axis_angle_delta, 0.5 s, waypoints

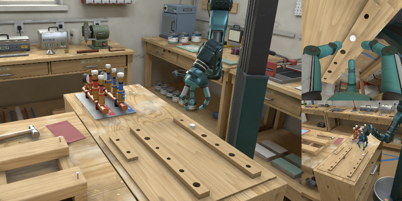R 208 396 134, 1 0 -100, -82 -57 0, 50, tips 0 -33 152, 29 17 153, -29 17 152. Base. Camera 319 1524 594, 6 -93 -37, -100 -7 3

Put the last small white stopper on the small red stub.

position: -0.2 -0.2 -4.1; rotation: 0.99 -0.05 0.12 0.2; gripper: 5.0; index: 0.1 0.1 -0.1; middle: -0.1 0.1 0.0
base: 0.0 0.0 0.0
